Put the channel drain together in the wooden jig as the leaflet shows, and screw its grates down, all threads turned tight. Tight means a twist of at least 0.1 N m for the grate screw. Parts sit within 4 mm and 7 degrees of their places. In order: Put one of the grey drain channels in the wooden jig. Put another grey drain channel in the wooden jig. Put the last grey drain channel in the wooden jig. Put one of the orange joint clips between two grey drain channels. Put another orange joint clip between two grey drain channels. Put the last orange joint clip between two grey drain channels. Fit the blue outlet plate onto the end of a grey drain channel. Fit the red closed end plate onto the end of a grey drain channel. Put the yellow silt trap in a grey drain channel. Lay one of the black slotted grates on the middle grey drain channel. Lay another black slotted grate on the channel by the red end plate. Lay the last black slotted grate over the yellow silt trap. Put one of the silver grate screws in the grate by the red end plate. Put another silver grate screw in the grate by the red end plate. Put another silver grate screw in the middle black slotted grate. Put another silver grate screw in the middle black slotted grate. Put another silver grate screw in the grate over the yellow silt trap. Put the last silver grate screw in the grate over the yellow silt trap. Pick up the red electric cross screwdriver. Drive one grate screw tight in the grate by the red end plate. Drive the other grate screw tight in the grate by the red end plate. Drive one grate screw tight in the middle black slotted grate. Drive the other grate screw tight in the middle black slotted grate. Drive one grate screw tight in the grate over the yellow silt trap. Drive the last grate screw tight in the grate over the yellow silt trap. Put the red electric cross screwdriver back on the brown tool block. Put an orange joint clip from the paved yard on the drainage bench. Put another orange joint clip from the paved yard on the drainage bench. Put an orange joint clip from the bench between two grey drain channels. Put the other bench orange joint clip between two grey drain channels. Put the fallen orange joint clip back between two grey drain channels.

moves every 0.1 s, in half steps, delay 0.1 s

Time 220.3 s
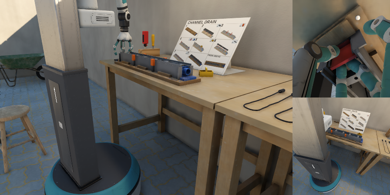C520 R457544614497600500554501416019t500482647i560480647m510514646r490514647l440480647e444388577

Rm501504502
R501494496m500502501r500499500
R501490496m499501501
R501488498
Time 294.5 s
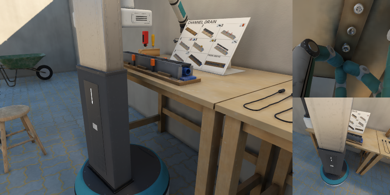C520 R573557653500600500598500481005t500490632i602467638m507508633r493509632l398467638e522435586

R501494496l504501502
R500488498i496501502l505502503
R500482498i495502503l506502503
R500480498
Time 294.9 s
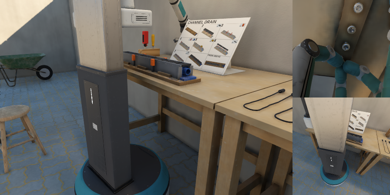C520 R573555653500600500598500481005t500490632i596469642m507508632r493509632l405469643e522434586

R499478496i495501502l504501502
R499466496l504501502
R497452497
R480440495500508500500i498501501
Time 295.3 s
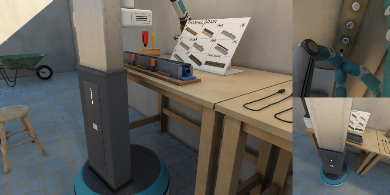C520 R572548653500600500598500481005t500490632i591470644m507508632r493509632l410471645e521428585

R459432494500516500500
R432434491500526500500
R409442484500532500500
R398450479500534500500
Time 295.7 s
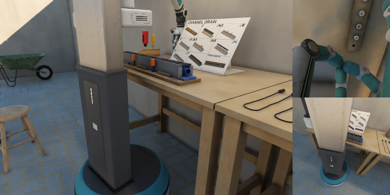C520 R558534651501600500593500464005t500490632i590471645m507508632r493509632l411471645e512411582

R397458475498532500500
R396464471499526502500
R397466469500522502500
R397468462500516500500
